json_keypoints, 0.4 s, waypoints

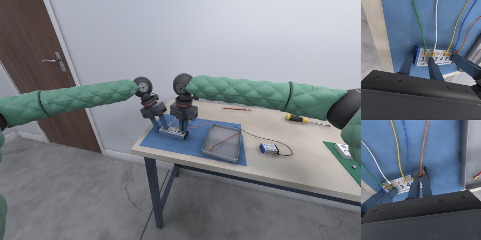R 681 155 37, 0 0 -100, -23 -97 0, 8. L 682 262 25, -4 -39 -92, -12 -91 39, 38. Camera 143 27 432, 82 22 -53, 26 -97 0
{"right": {"points": [681.0, 155.2, 157.2, 684.4, 168.6, 37.2, 678.0, 141.2, 37.3]}, "left": {"points": [687.1, 308.9, 135.5, 678.9, 235.7, 36.4, 685.7, 289.0, 13.6]}}

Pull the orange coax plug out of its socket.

{"right": {"points": [681.6, 155.2, 161.8, 684.0, 164.7, 41.7, 679.4, 145.2, 41.8]}, "left": {"points": [687.3, 302.2, 115.4, 679.1, 234.8, 12.9, 685.4, 284.2, -6.2]}}
